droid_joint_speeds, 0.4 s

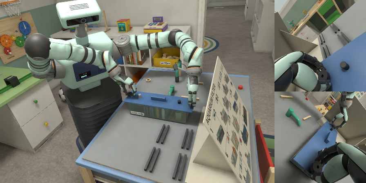R joints 142 35 -100 123 87 -66 118, 422 86 858, -1 0 -100, 86 51 -1, 18, tips 11 25 104, 20 56 105, 5 55 105. L joints 95 75 -68 86 117 -64 10, 665 258 858, -1 1 -100, -78 63 1, 19, tips 15 -23 104, 20 -55 105, 5 -54 105. Torso joints 97. Base. Camera 1160 -258 1364, -75 40 -52, 52 84 -11

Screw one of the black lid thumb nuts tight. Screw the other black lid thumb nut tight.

[0.08, -0.08, -0.03, -0.02, 0.08, -0.12, 0.30, 0.96, 0.000, 0.000, 0.000, 0.000, 0.000, 0.000, 0.000, 0.000, 0.000, -0.04, -0.04, 0.08, -0.11, 0.20, -0.09, -0.34, 0.96, 0.000, 0.000, 0.000, 0.000, 0.000, 0.000, 0.000, 0.000, 0.000, 0.000, 0.000, 0.000, 0.000]
